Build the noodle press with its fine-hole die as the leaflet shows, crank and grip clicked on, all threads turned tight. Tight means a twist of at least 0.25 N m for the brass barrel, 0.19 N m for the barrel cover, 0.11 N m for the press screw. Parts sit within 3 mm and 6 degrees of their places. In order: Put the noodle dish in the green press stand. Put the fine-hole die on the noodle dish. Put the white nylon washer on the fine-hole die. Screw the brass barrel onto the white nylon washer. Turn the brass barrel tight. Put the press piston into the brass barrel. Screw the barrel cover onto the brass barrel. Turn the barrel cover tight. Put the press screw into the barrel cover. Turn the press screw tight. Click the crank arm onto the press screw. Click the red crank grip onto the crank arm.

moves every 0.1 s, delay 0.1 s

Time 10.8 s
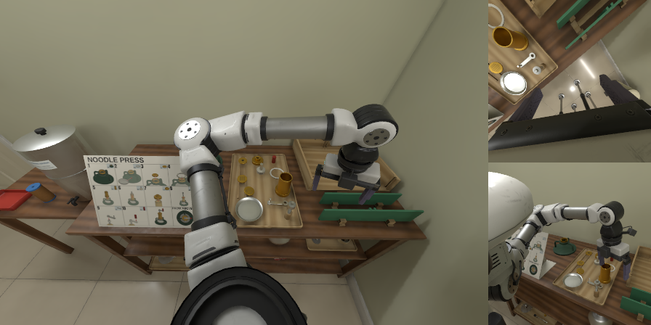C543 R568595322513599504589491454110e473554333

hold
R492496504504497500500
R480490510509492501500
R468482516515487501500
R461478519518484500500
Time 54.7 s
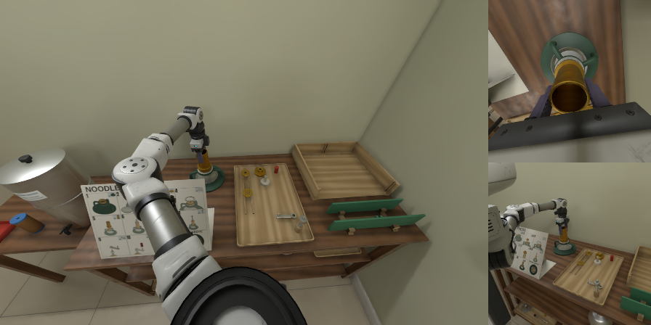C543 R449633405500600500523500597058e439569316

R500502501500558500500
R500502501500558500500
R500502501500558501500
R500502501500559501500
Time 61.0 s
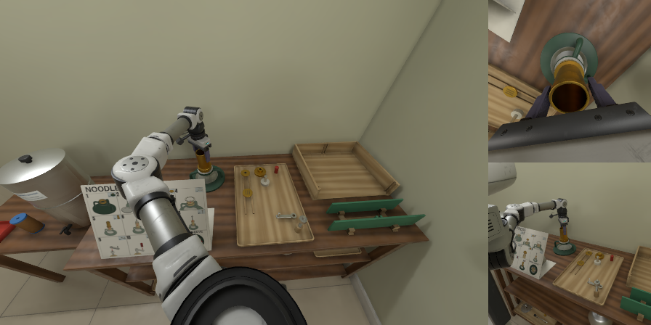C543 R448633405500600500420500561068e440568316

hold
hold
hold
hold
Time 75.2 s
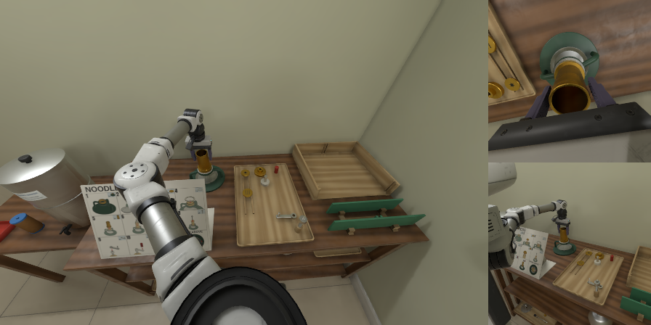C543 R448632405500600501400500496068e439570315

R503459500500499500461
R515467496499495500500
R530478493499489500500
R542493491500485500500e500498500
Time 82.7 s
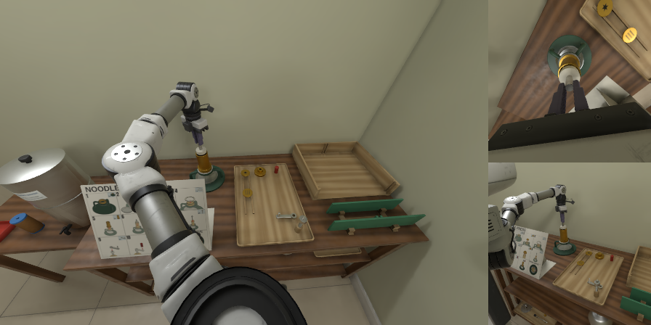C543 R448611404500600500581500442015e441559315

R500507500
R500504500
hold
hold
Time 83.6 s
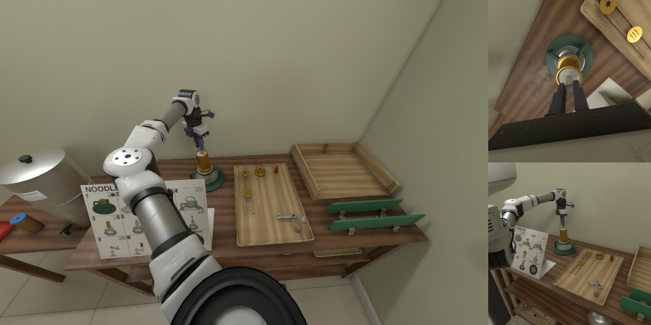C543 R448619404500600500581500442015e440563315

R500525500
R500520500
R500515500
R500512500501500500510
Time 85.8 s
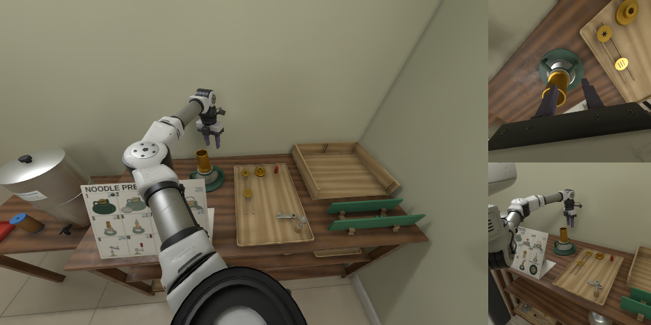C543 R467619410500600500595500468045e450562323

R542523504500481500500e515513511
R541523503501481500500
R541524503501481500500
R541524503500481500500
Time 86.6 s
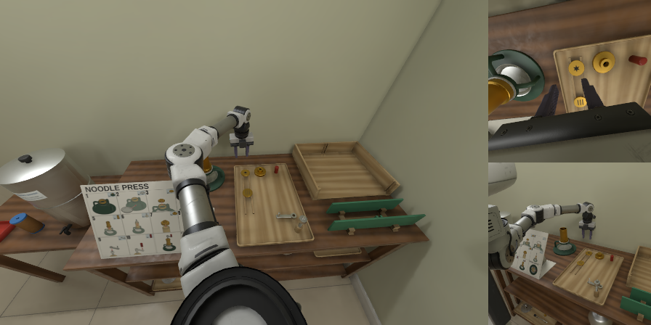C543 R501639413499600500598501522045e466572332

R540527504501481499500
R539527503500482500500
R536525503500483500500
R528519502500487500500
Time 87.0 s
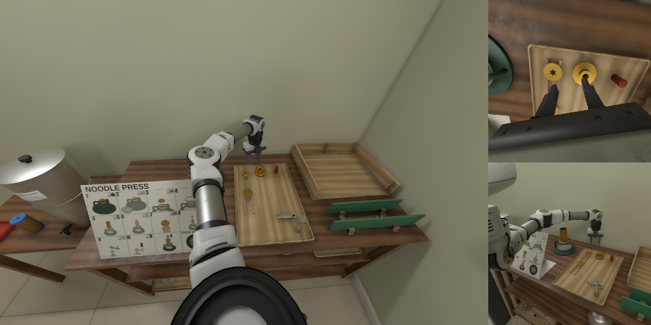C543 R515649414500600500590500544045e474577335

R518512502500491500500
R509505501
R503502500
hold
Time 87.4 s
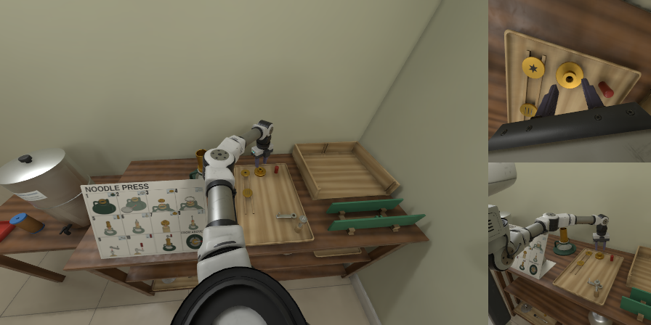C543 R524655415500600500583500556045e482580337

hold
hold
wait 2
R499510500
R499520499
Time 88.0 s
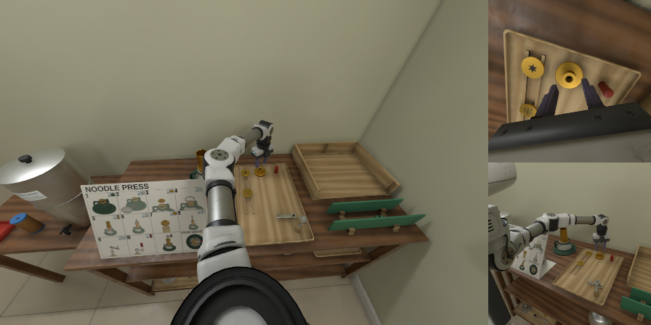C543 R524655415500600500583500556045e482580337

R499523499
R500517499
R500512500
R500510500
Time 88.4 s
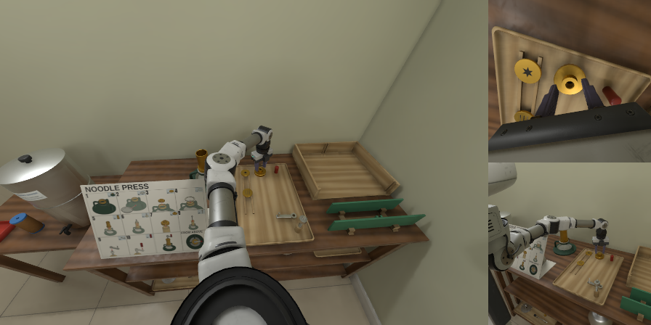C543 R524663415500600500583500556045e483585337

hold
R500503500
hold
R500500500501500500460
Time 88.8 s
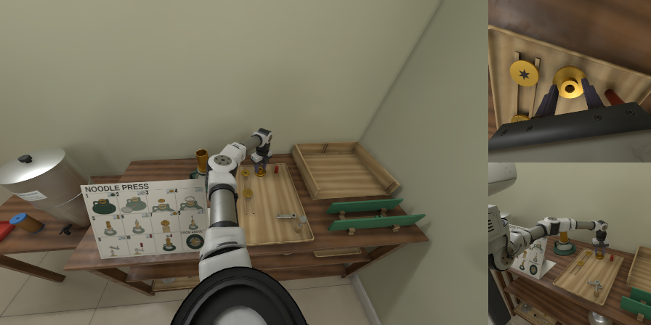C543 R524665415500600500583500556045e484586337

R500500500501500500460
R500499500500500500460
hold
hold
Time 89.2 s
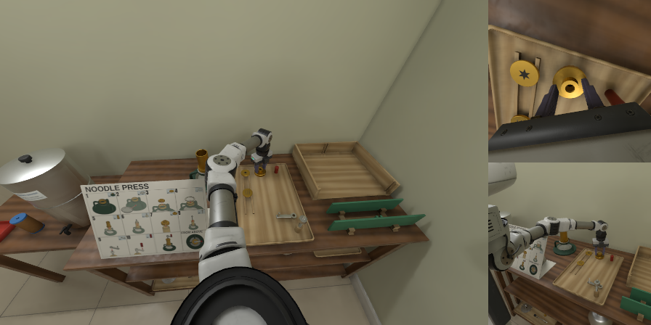C543 R524665415500600500583500556041e483586337

R500500500500500500466
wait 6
R497487500500497500500
R492472501500492500500
R481460501500483500500
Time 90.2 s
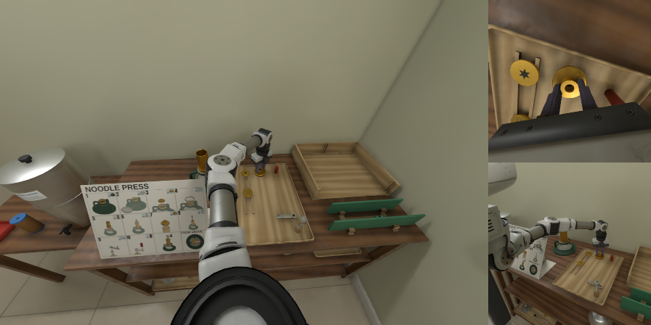C543 R523664415500600500582500557031e483585337

R473456501500475499500
R466456500500470499500
R463458500500469500500
R460462498500469500500
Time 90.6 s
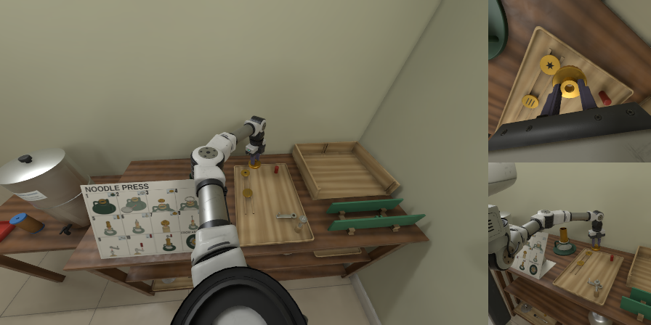C543 R511645415500600501556499583031e471573334

R458464497500469500500
R456467496500468500500
R455469495500468500500
R454470494500469500500
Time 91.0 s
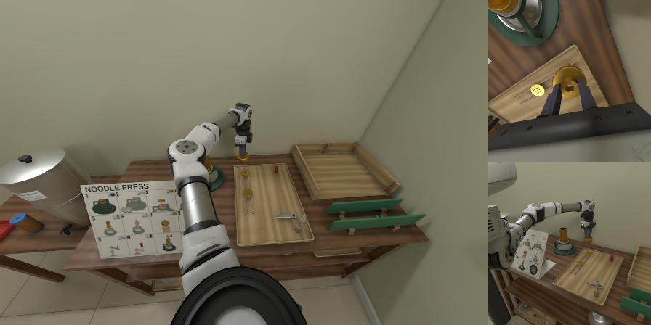C543 R494631414500600501514499599031e460565329

R454469494500469499500
R455469494500469499500
R454470495500468500500
R453475493500468500500
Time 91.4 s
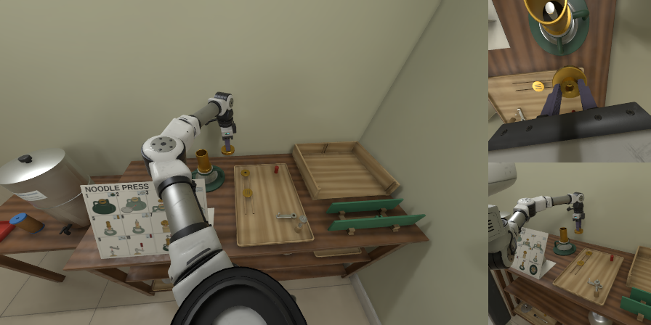C543 R478620411500600501475499597031e453560325

R452481491500468500500
R453490489500469500500
R456497488499471500500
R466502489499478500500
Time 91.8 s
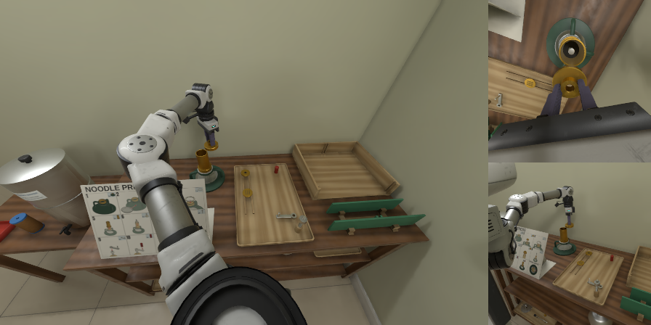C543 R458612408500600501435499576031e446556319

R478502492500486500500
R490502496500493500500
hold
hold
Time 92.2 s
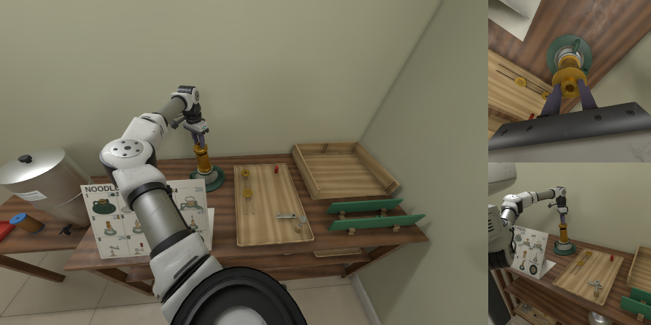C543 R448613404500600500419500559031e441555315

R500499500
hold
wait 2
R501507500
R501514500
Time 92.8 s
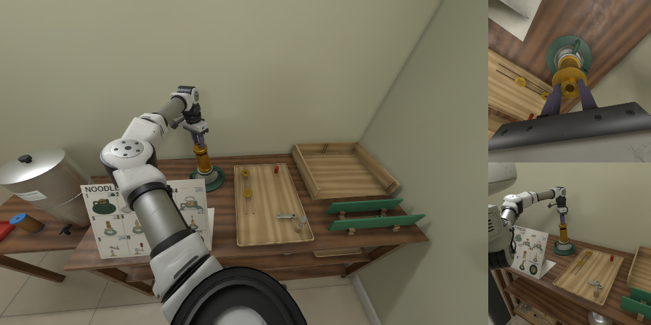C543 R448613405500600500419500559031e441556315

R501515500
R500511501
R500508500
R500506500500503500500
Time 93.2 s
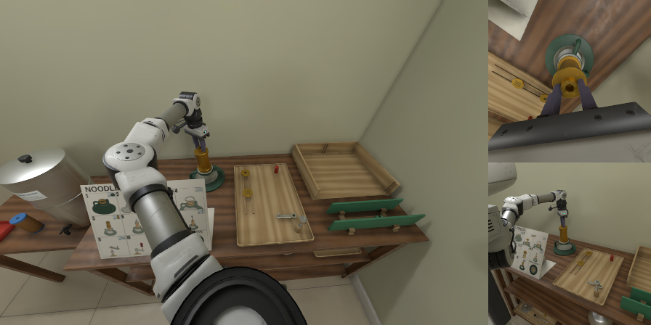C543 R448620405500600500419500559031e441559315

R500504500501522500500
R500504500500542500500
R500504500500554501500
R500504500500557501500
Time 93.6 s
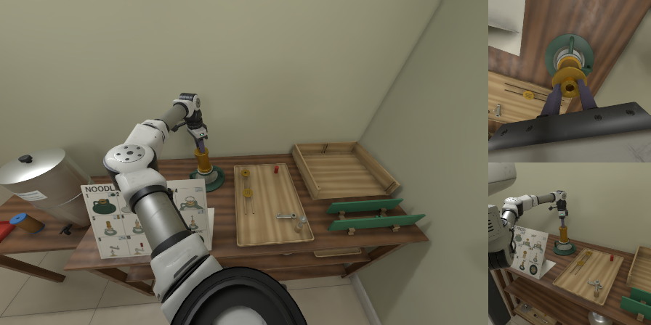C543 R448620405500600500455500589031e441560315

R500504500500557501500
R500504500500557500500
R500504500500557500500
R500504500500557500500
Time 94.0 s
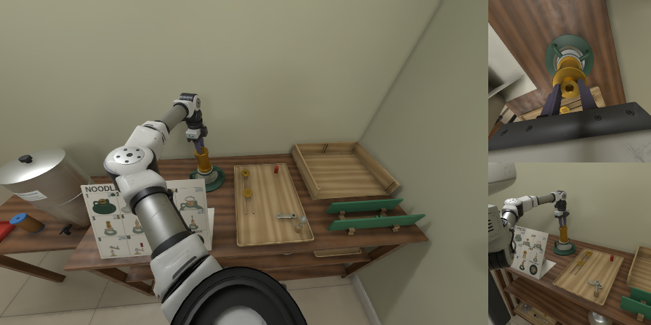C543 R448620405500600500523500597031e440561315

R500504500500557501500
R500504500500558501500
R500504500500558501500
R500504500499557500500
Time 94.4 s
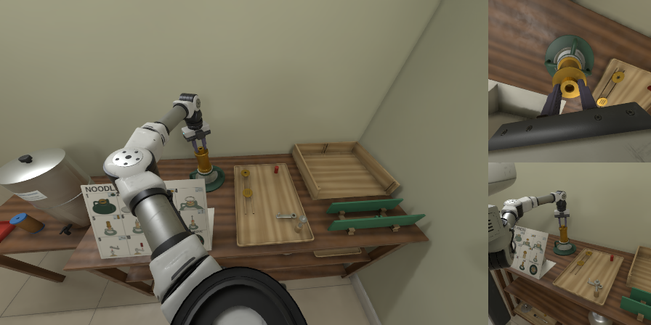C543 R448620405500600501591499542031e439562315

R500504500499557501500
R501504500499557501500
R501504500500557501500
R501504500500557501500
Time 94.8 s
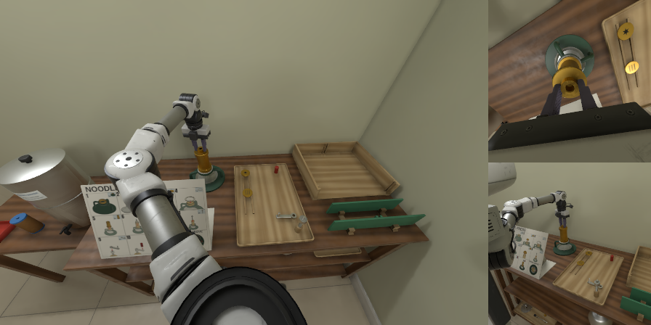C543 R448620405500600501597500475031e440563315

R501504500499558501500
R501504500499558501500
R501504500500557500500
R501504500500557500500
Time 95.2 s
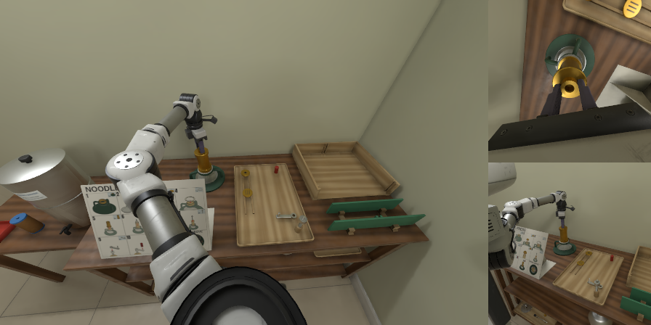C543 R448620405500600501549501413031e440564315

R501504500500557500500
R501504500500558501500
R501504500500558501500
R501504500499557501500
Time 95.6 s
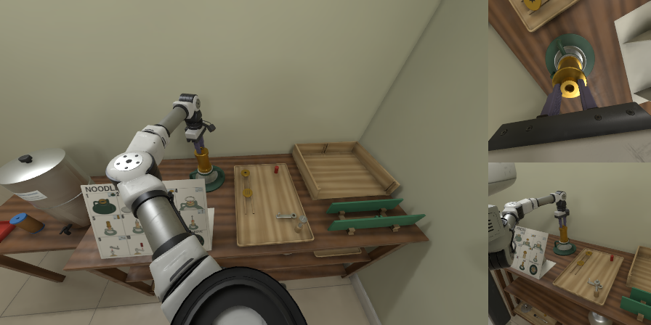C543 R448620405500600501462501407031e439565315

R501504500499557500500
R501504500499557500500
R501504499499558500500
R501504499499554501500
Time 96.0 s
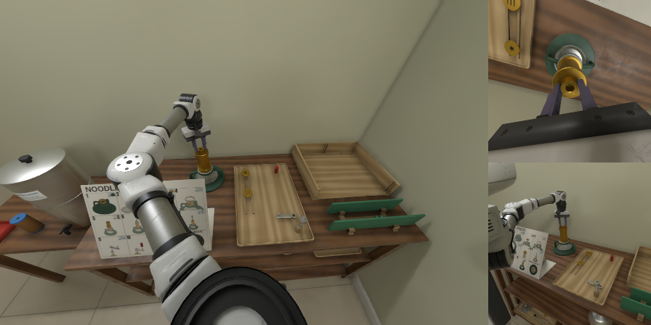C543 R448620405500600501412501453031e439566315

R501504499499535501500
hold
R501504499500503500500
hold
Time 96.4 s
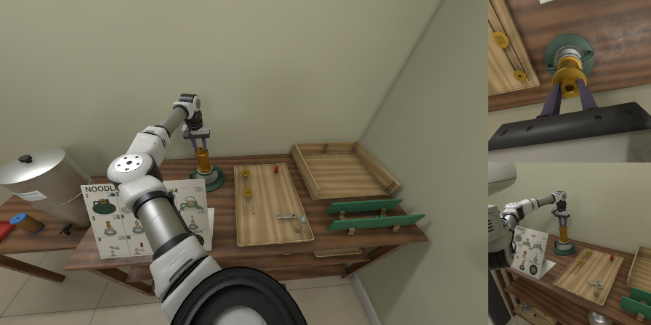C543 R448620405500600501400500492031e439566315

hold
R501505499499501500511
hold
hold
hold
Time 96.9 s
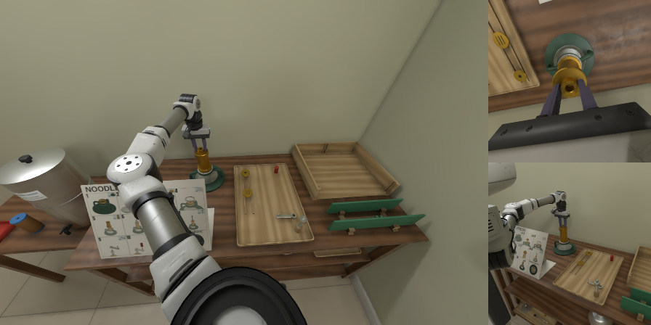C543 R448621405500600501400500493042e439566315

R500501500500496500500
R500499500500478500500
R500499500500458500500
R500499500500447500500
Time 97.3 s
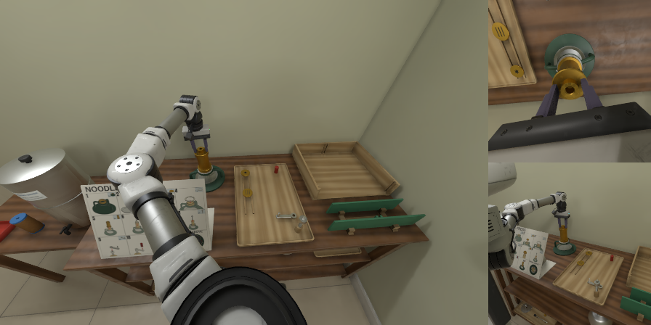C543 R448621405500600501404500473042e439566315

R500500500500445500500
R500500500500444500500
R500499500500444500500
R500499500500444499500
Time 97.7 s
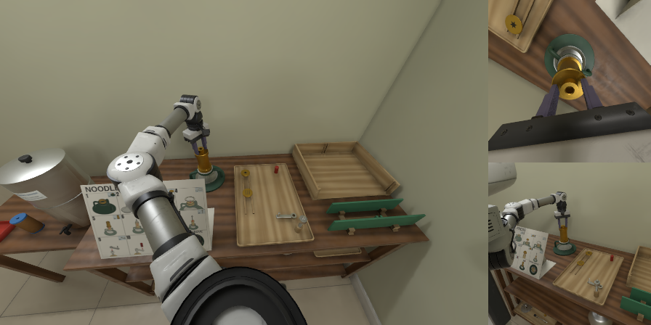C543 R448621405500600500460500409042e440565315

R500499500501444499500e499501501
R500500500501444500500
R500500500500444500500
R500499500500444500500
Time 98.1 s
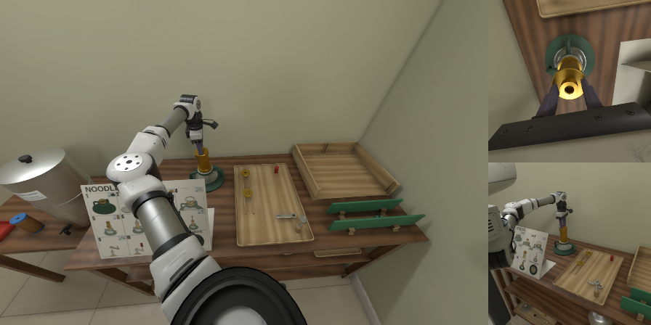C543 R448621405500600501527501404042e439565315

R500499500500444500500
R500500500500444500500
R500500501501444499500
R500500501501444499500
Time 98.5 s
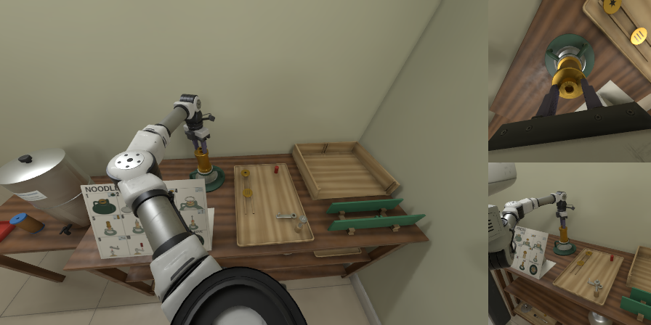C543 R448621405500600500592500461042e440564315

R500499500500444500500
R500499500500444500500
R500500500500444500500
R499500500500444500500
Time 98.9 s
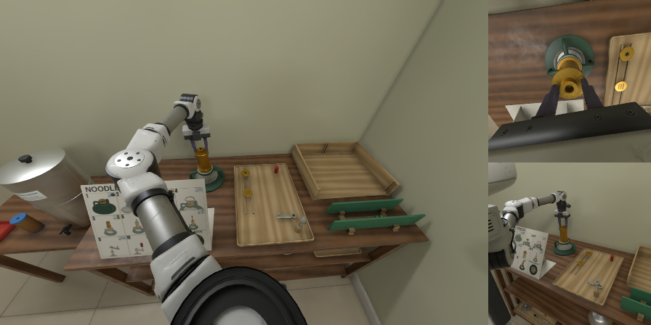C543 R448620405500600500596500529042e440563315

R500499500500445500500
R500499500501445500500
R500500500501444500500
R500500500500444499500
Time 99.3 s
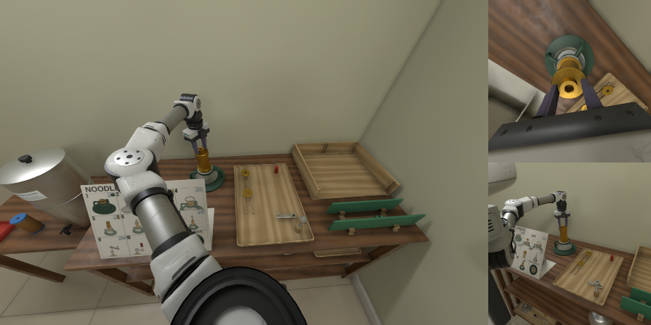C543 R448620405500600501547500588042e440562315

R500499500500444499500
R500499500500444500500
R500499500500444500500
R500500500500444500500
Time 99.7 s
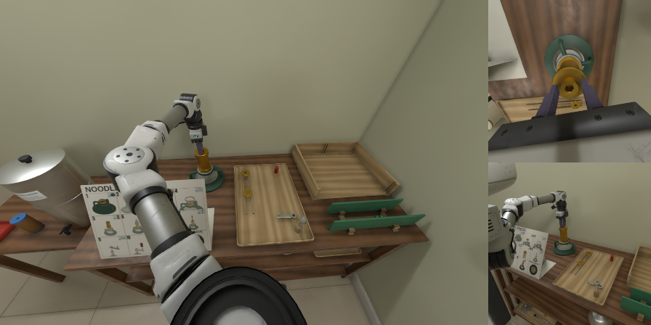C543 R448620405500600500461500592042e440560315

R500500500500448500500e500500499
R500500500500466500500
R500500500
hold
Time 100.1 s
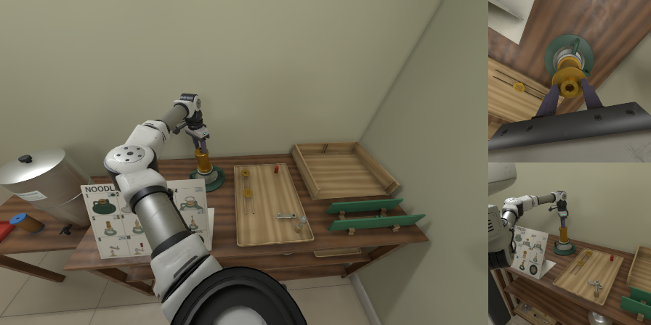C543 R448620405500600500422500562042e441560315

R500500500500500500483
hold
hold
hold
hold
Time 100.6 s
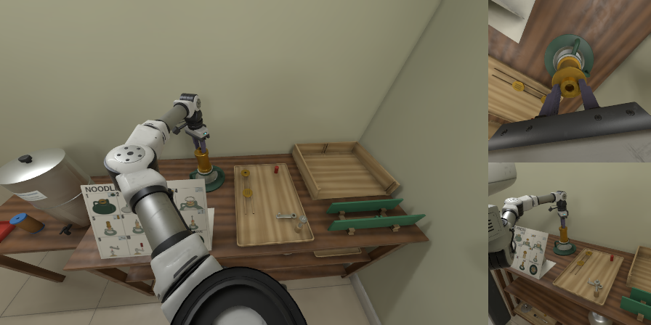C543 R448620405500600500421500562031e441560315

hold
R500500500500500500493
R500500500500500500504
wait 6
R500500500500522500500
R500500500500544500500
R500500500500556500500
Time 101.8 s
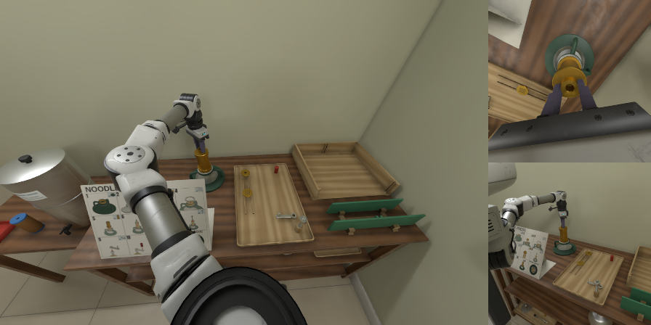C543 R448620405500600500435500576031e441560315

R500500500500556500500
R500500500500556501500
R500500500500556501500
R500500500500557500500
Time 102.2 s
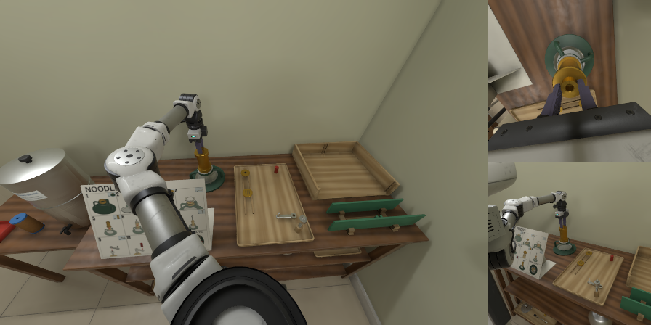C543 R448620405500600500509500600031e440561315

R500500500500557500500
R500500500500556500500
R500500501500556500500
R500500501500556500500
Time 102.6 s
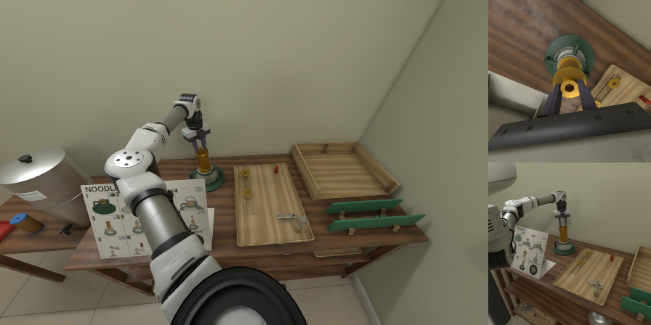C543 R448620405500600500577500563031e440562315

R500500501500557501500
R500500501500557501500
R500501501500556500500
R500501501500556500500
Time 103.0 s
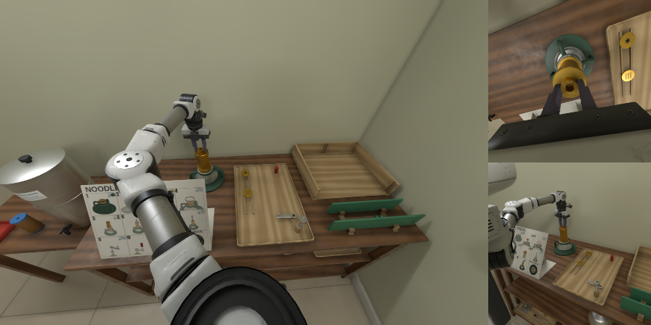C543 R448620405500600500598500479031e440564315

R500501501500556501500
R500501501500557501500
R500501501500557501500
R501501501500556500500
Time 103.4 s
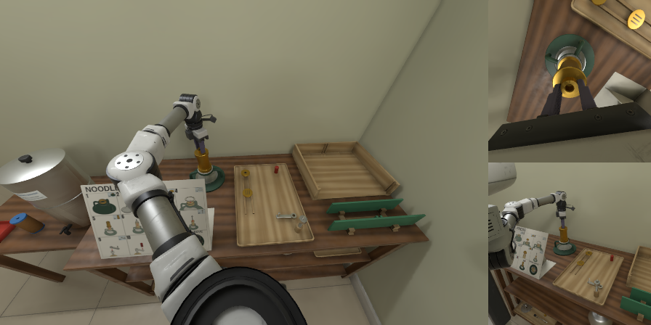C543 R448620405500600500553500415031e440565315

R501501500500556500500
R501501500500557500500
R501501500500557500500
R501501500500556500500
